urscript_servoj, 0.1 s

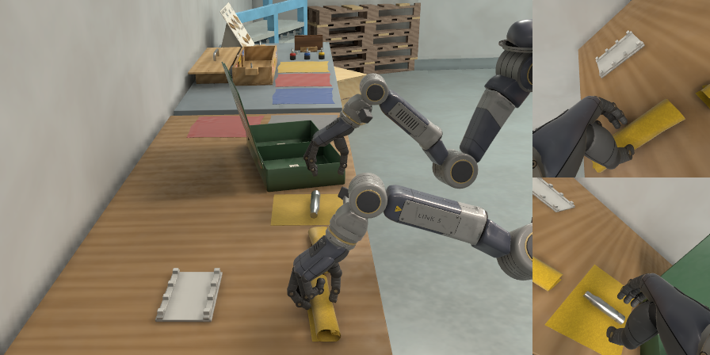R joints -23 42 16 92 -15 -95 1, 575 -116 952, -1 0 -100, 100 0 -1, 50, tips 15 14 124, 21 79 126, 4 79 125, -12 80 122, -28 81 109. L joints 45 54 -50 70 36 -77 8, 605 352 875, -14 -1 -99, -99 -9 14, 36, tips 15 -21 124, 24 -72 126, 6 -72 125, -10 -40 66, -22 -39 60. Torso joints 564. Base. Camera 621 1350 1542, 7 -92 -38, -100 -6 -4
servoj([-0.4068, 0.7252, 0.2851, 1.6069, -0.2643, -1.6526, 0.0189]) # right
rq_move(123) # right
set_thumb([0.015, 0.014, 0.124]) # right
set_index([0.021, 0.079, 0.126]) # right
set_middle([0.004, 0.079, 0.125]) # right
set_ring([-0.012, 0.080, 0.122]) # right
set_little([-0.028, 0.081, 0.109]) # right
servoj([0.7877, 0.9409, -0.8714, 1.2154, 0.6272, -1.3502, 0.1409]) # left
rq_move(160) # left
set_thumb([0.015, -0.021, 0.124]) # left
set_index([0.024, -0.072, 0.126]) # left
set_middle([0.006, -0.072, 0.125]) # left
set_ring([-0.010, -0.040, 0.066]) # left
set_little([-0.022, -0.039, 0.060]) # left
set_torso([0.564])
set_base([0.000, 0.000, 0.0000])

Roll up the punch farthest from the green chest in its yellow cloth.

rq_move(122) # right
set_thumb([0.015, 0.015, 0.124]) # right
set_little([-0.027, 0.081, 0.109]) # right
servoj([0.7687, 0.9515, -0.8669, 1.1779, 0.6298, -1.3319, 0.1345]) # left
rq_move(161) # left
set_index([0.024, -0.073, 0.126]) # left
set_little([-0.021, -0.039, 0.060]) # left
set_base([0.000, 0.000, -0.0001])
